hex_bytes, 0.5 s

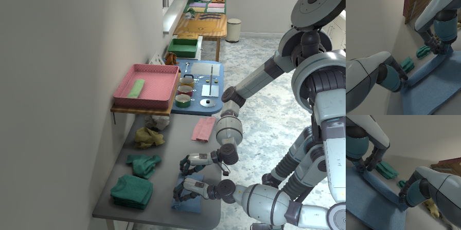R 49 1098 1106, -55 83 11, -83 -55 -2, 0, tips 21 44 155, 30 61 154, 5 61 155. L 22 1102 944, -55 83 9, 77 55 -32, 0, tips 21 -47 154, 31 -66 156, 6 -65 155. Base. Camera 1892, -1 56 83, 100 1 0

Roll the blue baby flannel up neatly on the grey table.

8247347B16E87CC800FFF8008008008008008008008008008288D17AB9267DB811FFF800800800800800800800800800800800800
